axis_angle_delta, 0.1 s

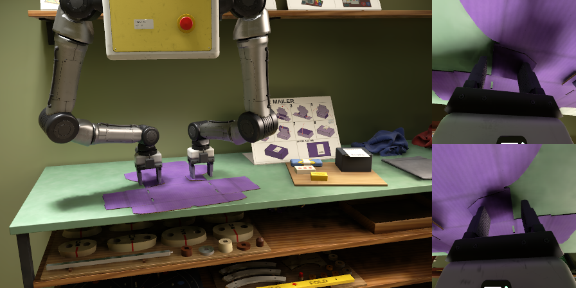R 333 -89 22, 0 0 -100, 29 -96 0, 60. L 273 106 22, 0 -1 -100, 30 -96 1, 59. Base. Camera -1208 -107 534, 97 -3 -25, -3 -100 -1

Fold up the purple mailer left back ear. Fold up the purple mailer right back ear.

right position: 0.0 -0.1 -0.2; rotation: -0.94 -0.32 0.06 0.2
left position: -0.1 0.0 -0.3; rotation: 0.94 0.33 0.08 0.8; gripper: 6.0
base: 0.0 0.0 0.0
